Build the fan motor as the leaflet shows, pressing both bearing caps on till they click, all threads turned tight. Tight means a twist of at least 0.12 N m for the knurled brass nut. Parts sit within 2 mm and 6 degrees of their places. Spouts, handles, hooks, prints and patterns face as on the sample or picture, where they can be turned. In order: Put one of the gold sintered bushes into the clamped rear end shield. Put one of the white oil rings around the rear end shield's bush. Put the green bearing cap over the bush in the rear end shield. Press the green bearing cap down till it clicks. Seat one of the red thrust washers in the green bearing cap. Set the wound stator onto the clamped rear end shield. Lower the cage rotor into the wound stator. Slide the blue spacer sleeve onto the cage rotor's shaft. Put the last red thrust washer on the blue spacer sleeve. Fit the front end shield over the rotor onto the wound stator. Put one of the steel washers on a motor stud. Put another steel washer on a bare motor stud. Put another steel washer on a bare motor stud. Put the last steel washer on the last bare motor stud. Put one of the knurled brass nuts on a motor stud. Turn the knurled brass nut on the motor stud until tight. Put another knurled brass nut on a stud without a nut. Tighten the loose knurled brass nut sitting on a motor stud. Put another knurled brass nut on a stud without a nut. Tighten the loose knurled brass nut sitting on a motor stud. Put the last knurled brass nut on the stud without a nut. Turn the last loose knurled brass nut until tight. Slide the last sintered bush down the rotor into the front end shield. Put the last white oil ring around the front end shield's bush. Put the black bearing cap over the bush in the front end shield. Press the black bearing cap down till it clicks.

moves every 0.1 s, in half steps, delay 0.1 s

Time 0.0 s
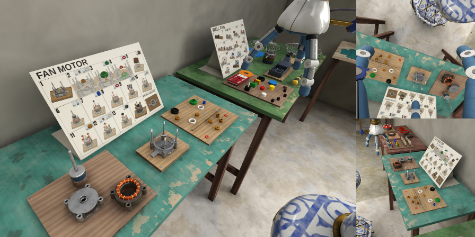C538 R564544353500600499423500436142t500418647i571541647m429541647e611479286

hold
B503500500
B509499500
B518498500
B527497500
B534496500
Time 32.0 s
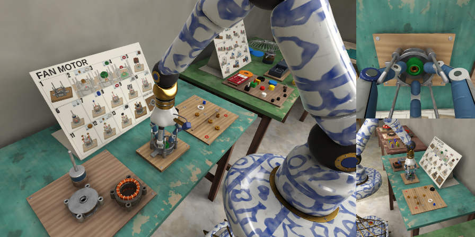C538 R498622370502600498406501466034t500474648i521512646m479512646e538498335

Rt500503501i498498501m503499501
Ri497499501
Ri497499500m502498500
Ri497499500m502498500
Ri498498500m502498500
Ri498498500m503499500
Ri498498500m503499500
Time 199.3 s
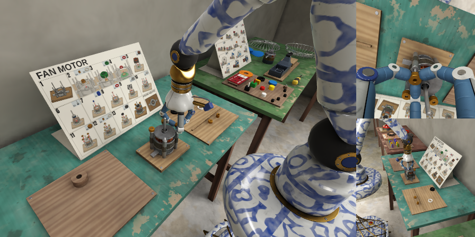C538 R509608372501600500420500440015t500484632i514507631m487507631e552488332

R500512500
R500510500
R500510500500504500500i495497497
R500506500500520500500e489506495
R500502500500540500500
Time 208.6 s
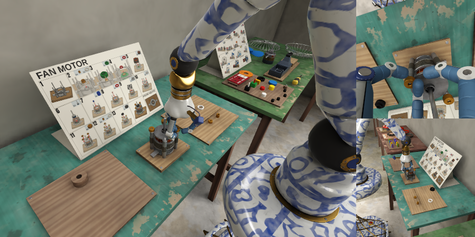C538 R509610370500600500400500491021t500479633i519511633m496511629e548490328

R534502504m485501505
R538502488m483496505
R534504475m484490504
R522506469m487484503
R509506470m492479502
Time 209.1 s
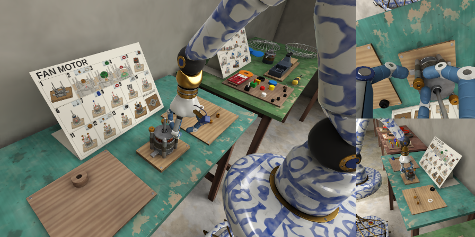C538 R514610367499600500400499490037t500478633i519511633m481531633e553487326

R494502481m497476500
R484496499m498477500
R481490521m498482499
R484488537m497487499
R490498539m501500500
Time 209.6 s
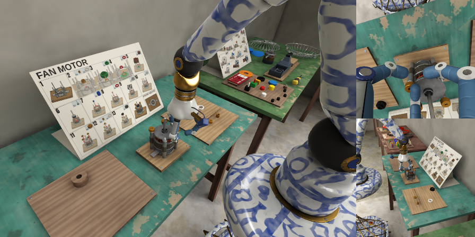C538 R511608367501600500400500491028t500478633i519511633m478504633e551488327

R493508531500498500500m503506500
R496514517500486500500m503507500
R497514505500468500500m502505500
R500510500502438501500
R501504498502416501500
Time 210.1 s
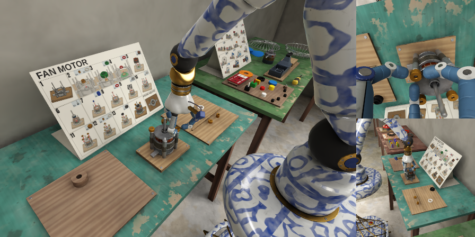C538 R509610372501600499402501479027t500479633i519511633m481509633e548490330

R501504498500428500500e504500508
R500506500500454500500
R498504499500478500500
R500502500
hold
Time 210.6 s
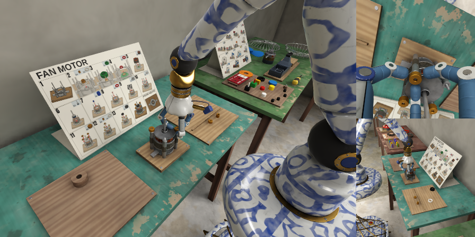C538 R509612372500600500426500433027t500479633i519511633m482510633e549490333

hold
Rt500503500i498498500m503499500
Rt500505500i496497500m504498500
Rt500505500i496497500m504498500
R500500500500502500500t500504500i495498500m504497500
Rt500499500i495498500m504497500
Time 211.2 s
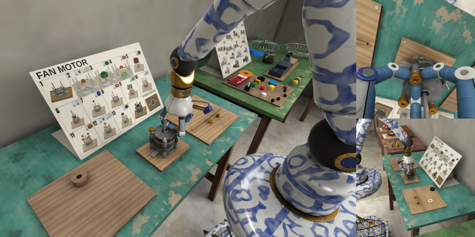C538 R509612372500600500426500433018t500483633i515509633m485509633e549490333

R500500500500502500500i499500500m504497500
R500500500500512500500t500503498i496498497m504498497
R500500500500524500500t500509494i489494491m510494491
R500500500500536500500t500511493i487492489m513493489
R500500500500548500500t500509495i487493491m512493491
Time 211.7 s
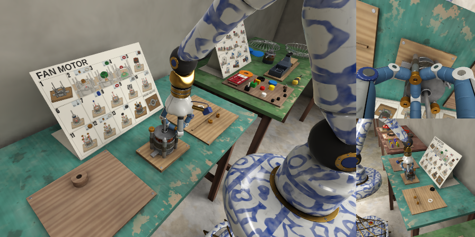C538 R509612372501600500418500443014t500484632i513507632m488507632e548490332

R500498500500554500500i488494492
R500498500500554500500
R500498500500554500500t500509494i487493491m512493491
R500498500500554500500t500510494i486493490m513492490
R500498500500554500500t500510493i485493489m514492489
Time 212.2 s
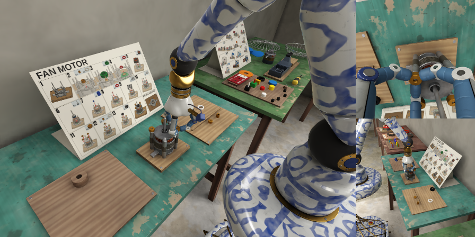C538 R509612372501600500401501490013t500485632i513507632m488507632e546491329

R500498500500554500500t500511493i485492489m514491489
R500498500500554500500e487504484
R500498500500554500500t500512492i483491487m516490487
R500498500500554500500
R502498501500550500500
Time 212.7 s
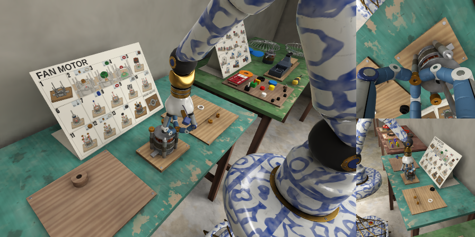C538 R509612372501600499409501541013t500485632i512507631m488507632e543492326

R500498500500532500500m516491487
hold
hold
hold
hold
hold
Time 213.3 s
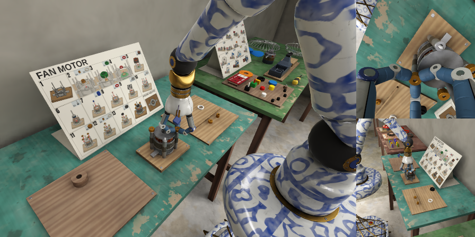C538 R509612372501600499418501557013t500485632i512507631m488507632e543492325

hold
R500496500
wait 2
Rt500510493i487494491m513493491
Rt500503498i495498497m505497497
Rt500499500i500499500m499500500
Rt500499500i501500500
Rt500498499i501501499m499501499
Rt500498499i501501499m499501499
Rt500495499i504503499m496503499
Rt500496500i505503500m496503500
Rt500498501i504502501
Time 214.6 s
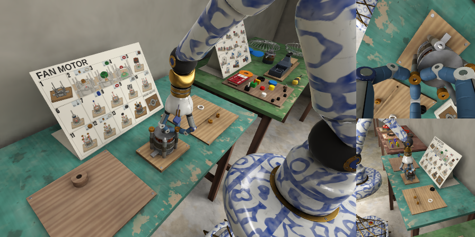C538 R509612372501600499418501557020t500480632i515509632m485508632e543492325

Rm498501501
hold
hold
R500500500500498500500
R500496500500488500500
R500494500500474500500
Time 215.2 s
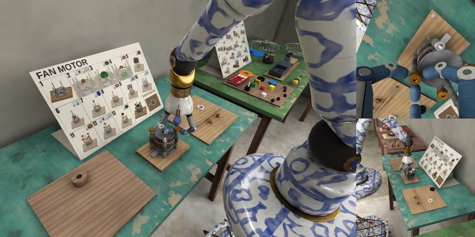C538 R509612372501600499416501554027t500478633i519511632m481511632e543492325

R500494500500452500500
R500498500500434500500
R500498500500424500500
R500498500500426500500e510496510
R500498500500454500500
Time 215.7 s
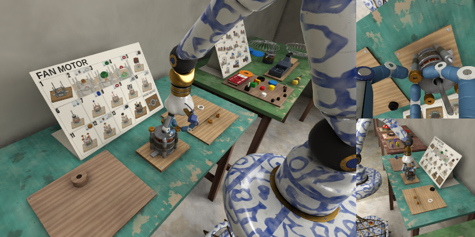C538 R509611372501600500400501505027t500478633i519511632m481511632e546491328

R504498498
R518498495
R530498492
R533500481
R526500470500500500500
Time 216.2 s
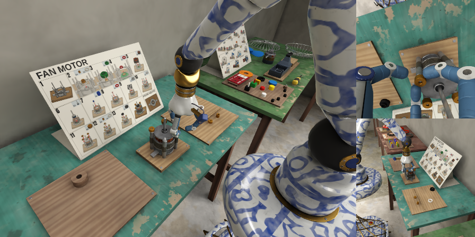C538 R513610371501600500400501491030t500478633i519511632m478513634e549489328

R515502462m505497498
R498502462m509498497
R479502478m508500498
R467502494m505502500
R468502514m503504501
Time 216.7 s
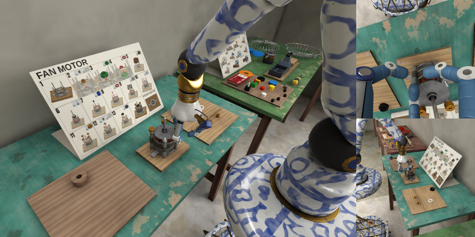C538 R512610364501600500400501491025t500478633i519511633m483507630e552488325

R475502529m501505502
R485502538m498505503
R496498541m492507505
R516500526m489506506
R533500501m491503504
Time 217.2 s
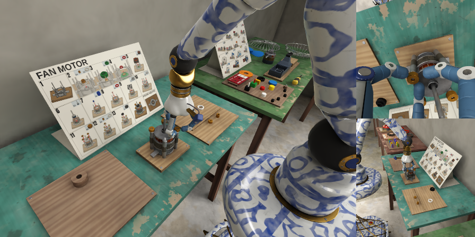C538 R510611372501600500400501491027t500479633i519511633m484514633e548490329

R533500481m496499501
R526500470m500497499
R514502463m505493497
R502502462m511488495
R490496473m517484493
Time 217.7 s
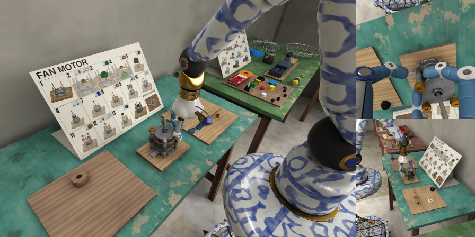C538 R514610366500600501400500491042t500478633i519511633m462521638e553487326

R480490486m525484491
R479488505m529485489
R484492523m530489487
R489498529m528491485e480512508
R492506529500498500500m512498493
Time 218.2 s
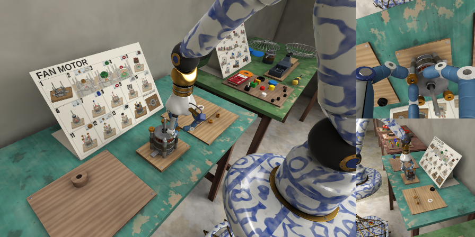C538 R509608370501600500400501491021t500478633i519511633m489504627e550489327

R495514518500486500500m495505504
R498514506500468500500m489507508
R500508500502438501500
R498504499502416501500m494503504
R500506500500426500500m495503503
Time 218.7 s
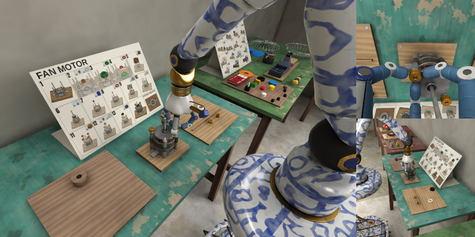C538 R509611372501600500413500450026t500479632i519511633m483510632e549490331

R500506500500454500500m498501501
R500504500500478500500
hold
hold
Rt500503500i498499500m503499500
Rt500505500i496498500m505498500
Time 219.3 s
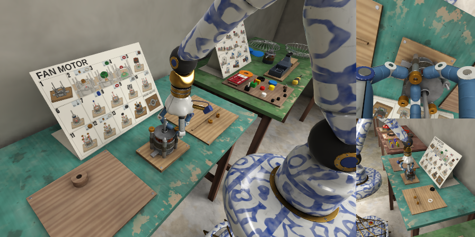C538 R509612372501600500426500433028t500478633i519511633m481511633e549490333

Rt500505500
Rt500504500i496497500m505497500
R500500500500502500500t500499500i496497500m504497500
R500500500500504500500i496497500m504497500
R500500500500512500500t500503498i496498497m504498497
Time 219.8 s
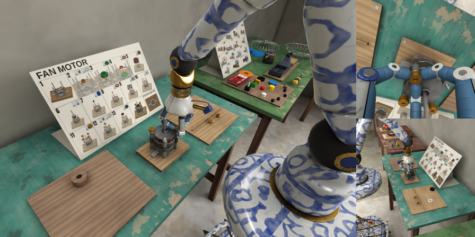C538 R509612372501600500425500434017t500482633i514508633m487508633e549490333

R500500500500522500500t500509495i490495492m510494492
R502500501500536500500t500514491i484491486m516491485
R502500501500548500500t500514491i484491486m516490485
R500498500500554500500m516489486e488502486
R500498500500556500500t500512492i483492487m515488487
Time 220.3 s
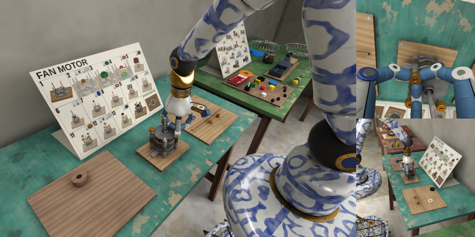C538 R509612372501600500411501455014t500485632i514506632m489509632e548490332

R501498498500556500500m514488487
R501498498500554500500
R501498498500554500500
R501498498500554500500
R501498498500554500500
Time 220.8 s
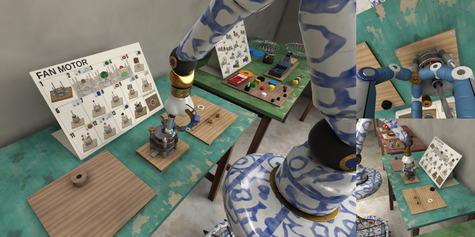C538 R509612372501600500401501510014t500485632i514506632m489509632e545491328

R501500498500556500500i482493487m514487487e490506483
R501500498500556500500
R501498498500550500500m513486487
R501500498500532500500i481494486
R500500497
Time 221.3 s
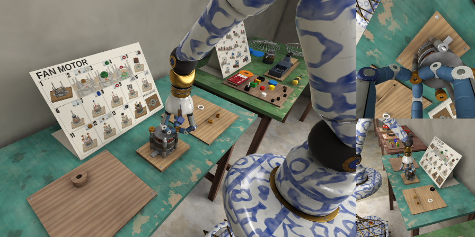C538 R509612372501600499415501553014t500484632i515505632m490510632e543492325

Ri480495486m512484486
hold
R500500500
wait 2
Ri480496486m511483486
Rt500511493i482496488m510485488
Rt500505497i492499496m505494496
Rt500499500i500500501m500500501
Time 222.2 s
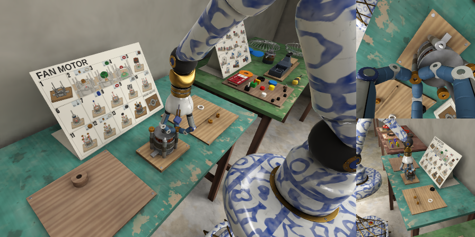C538 R509612372501600499417501556014t500484632i515505632m490510632e543492325

Ri501501500m499501500
Rt500498500i501501500m498501500
Rt500498500i502502499m497501499
Rt500495500i504503500m495502500
Rt500493500i505505500m492502500
Rt500495500
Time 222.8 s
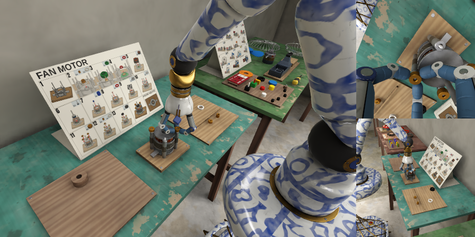C538 R509612372501600499418501557021t500481632i518507632m487511632e543492325

Ri502504500m495500500
hold
hold
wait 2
R501498498
R501484498
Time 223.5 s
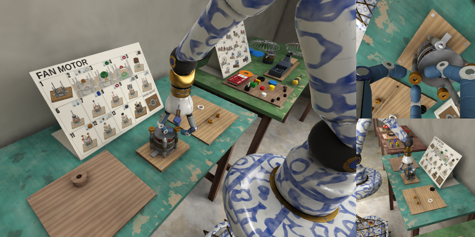C538 R509612372501600500418501557033t500476632i521512632m479512632e543492325

R500468500
R503452502500496500500
R507444507500490500500
R514454515500480500500
R520472524500470500500
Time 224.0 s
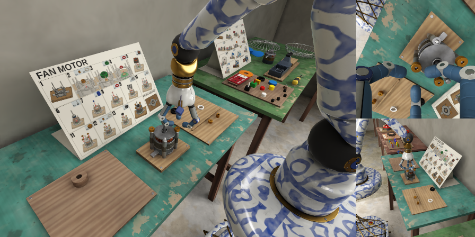C538 R510601373500600500415500552033t500476632i521512632m479512632e551488324

R524488529500466500500
R527496528500464500500
R528502530500462500500
R527504531500462500500
R527508531501462498500
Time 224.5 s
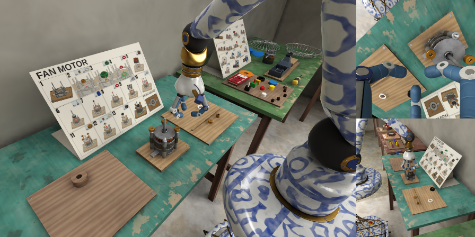C538 R517599381500600499402500521033t500476632i521512632m479512632e555487329

R527510528501462498500
R527512528500462500500
R527514528500462500500
R527516528500462500500
R527516528500462500500
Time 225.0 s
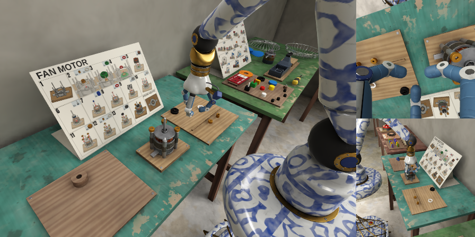C538 R524602389500600499401500485033t500476632i521512632m479512632e555488335

R527516531500462500500
R527518531500462500500e495508521
R527520528502462501500
R527520528503464500500
R527520528501464498500
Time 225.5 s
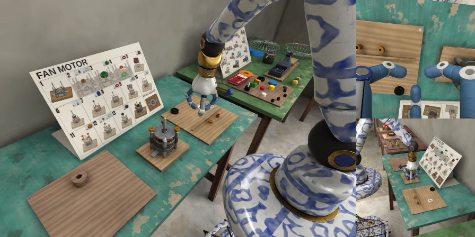C538 R531607397500600499413500451033t500476632i521512632m479512632e555490342

R525522530500462500500
R528524530500462500500
R528524530500462500500
R527526528500462500500
R527526528502462501500
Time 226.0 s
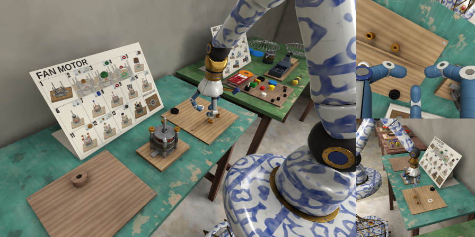C538 R538614405500600499435499424033t500476632i521512632m479512632e556493352

R527528528502464501500
R525530527500466500500
R520530524501470498500
R516526519503476500500
R514522512500484500500
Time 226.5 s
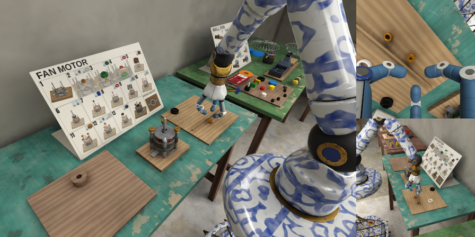C538 R545622412501600499462500407033t500476632i521512632m479512632e559498361

R509522509500490500500
R504514505500494500500
hold
R500500500
hold
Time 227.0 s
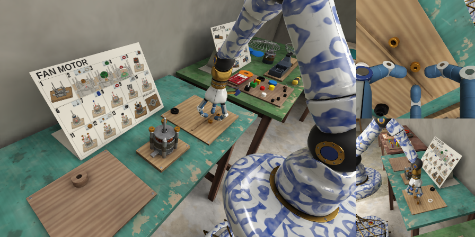C538 R546626414500600499469499405033t500476632i521512632m479512632e559500364

hold
hold
R500516500
R500532500
R502532501
R501522498
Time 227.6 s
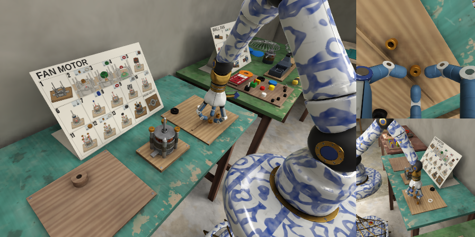C538 R546630414501600499469499405033t500476632i521512632m479512632e558502366

R500510500
R500504500
hold
hold
Rt500503500i498499500m502499500
Rt500506500i496498500m504497500
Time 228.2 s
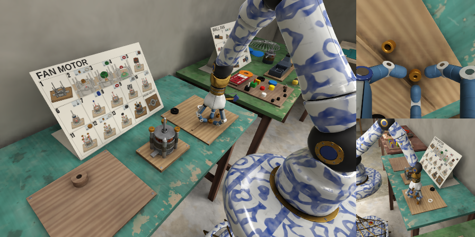C538 R546633414500600499469499405032t500476632i521512632m480512632e558503368

hold
Rt500504500i496498500m504497500
Rt500503500i496498500m504498500
Rt500503500i496498500m504498500
Rt500503500i496498500m504498500
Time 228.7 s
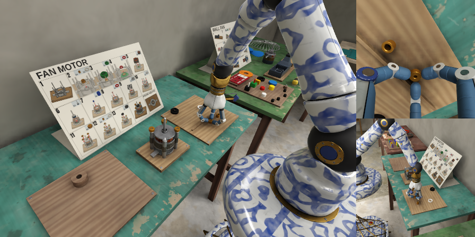C538 R546632414500600499469499405018t500483632i515509632m485508632e558503368

Rt500504500i496497500m504498500
Rt500504500i496497500m504498500
Rt500500499i499499499m501499499
Rt500502498i496498497m504497497
Rt500502497i495497496m505497496
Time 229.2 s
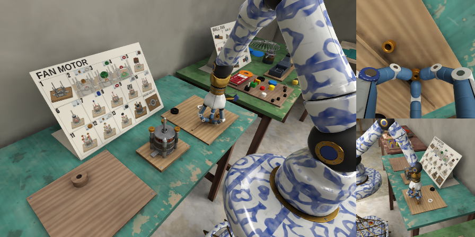C538 R546632414500600499469499405014t500485633i513508633m487507633e558503368

R500500500i496498497
Rm504498497
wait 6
R500502500
hold
hold
R498486499e496492488
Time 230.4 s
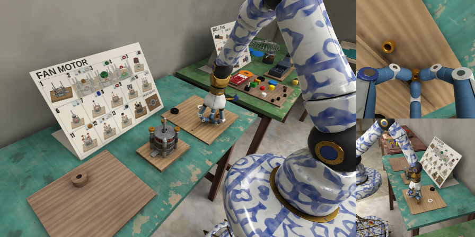C538 R546632414500600499469499405014t500485632i513507632m488507632e558503368

R495466494e498480474
R483448479500502500500e500468458
R469440464t500503499i495497497m505497497
R455436449500502500500t500504498i494496496m506496496
R448434442
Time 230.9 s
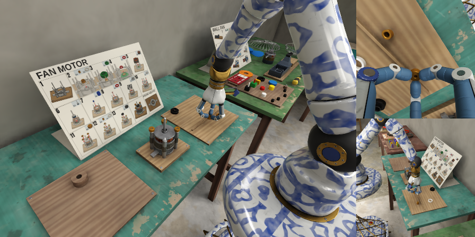C538 R543623409500600500468500405014t500485632i513507632m488507632e558497359

R443436435500502500500
R441442431498504499500
R439448430497504500500
R437452429497504500500
R436456428
